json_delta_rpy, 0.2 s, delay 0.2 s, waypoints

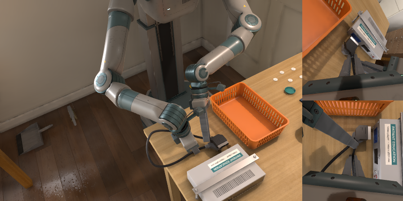R 688 -329 15, 5 29 -96, 98 -19 -1, 8. L 685 -272 46, 54 -24 -80, 56 -61 56, 14. Camera 1153 -653 914, -65 25 -72, 49 86 -14

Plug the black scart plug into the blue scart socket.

{"right": {"position": {"x": -5.0, "y": -35.7, "z": 0.5}, "rotation": {"roll": 0.0, "pitch": -0.1, "yaw": -0.1}, "grip": 0.00}, "left": {"position": {"x": 0.2, "y": 0.1, "z": 0.1}, "rotation": {"roll": -0.1, "pitch": 0.0, "yaw": 0.0}, "grip": 0.00}}
